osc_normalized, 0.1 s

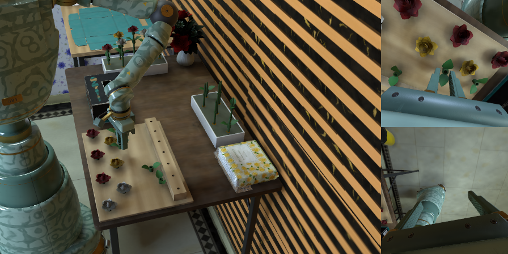R 368 -299 283, 0 0 -100, 0 -100 0, 110. L 282 285 53, -1 0 -100, -100 3 1, 22. Base. Camera 1339 -183 1040, -64 45 -62, 55 83 4

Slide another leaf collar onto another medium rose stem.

[0.000, 0.000, 0.000, 0.000, 0.000, 0.000, -1.00, -0.003, 0.083, 0.057, -0.008, -0.004, 0.116, 0.99, 0.000, 0.000, 0.000]
